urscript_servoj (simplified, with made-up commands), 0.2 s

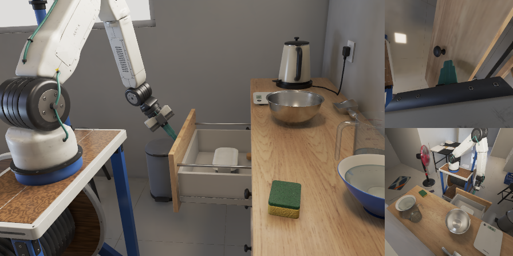R joints -75 40 126 -83 34 34, 478 408 160, 58 0 -82, 71 50 50, 0. Camera 765 -697 663, -17 91 -38, 98 17 -5
servoj([-1.3144, 0.6925, 2.1970, -1.4533, 0.5959, 0.5957])
rq_move(255)

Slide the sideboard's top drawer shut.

servoj([-1.2839, 0.6963, 2.1859, -1.4703, 0.5887, 0.5810])
